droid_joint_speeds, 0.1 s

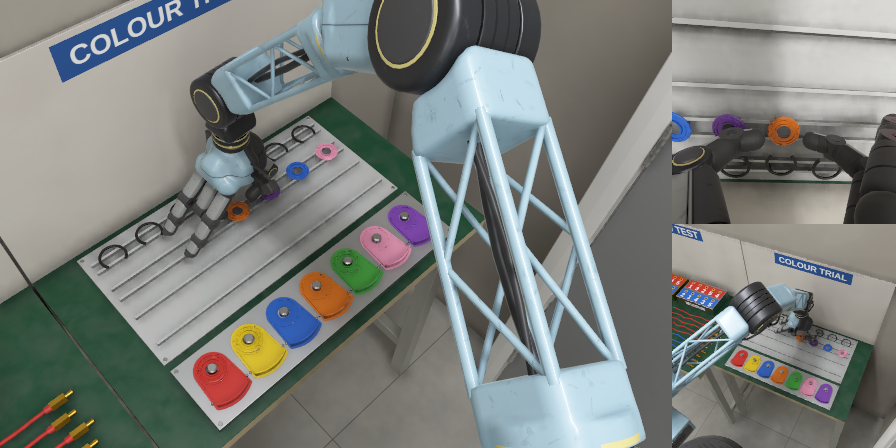R joints 27 65 27 80 -35 43 -85, 826 -132 15, 0 2 -100, -14 99 2, 45, tips 0 -35 158, 30 123 159, 0 33 161, -30 124 157. Torso joints 598. Camera 186 172 951, 44 -38 -81, -58 -81 6

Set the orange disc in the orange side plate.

[0.05, 0.08, 0.09, -0.03, -0.15, 0.01, 0.09, 0.71, 0.000, 0.017, -0.001, 0.000, 0.000, 0.000, 0.000, 0.000, 0.000, 0.000, 0.000, 0.000, 0.006]
